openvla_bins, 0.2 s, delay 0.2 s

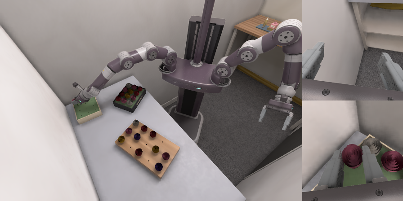R -533 -1 1069, -78 28 57, 18 -76 62, 34. L 641 124 805, -34 94 9, -60 -29 74, 94. Base. Camera 904, -5 -64 -77

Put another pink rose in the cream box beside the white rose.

128 131 131 128 128 128 87 128 128 128 128 128 128 255 128 128 128
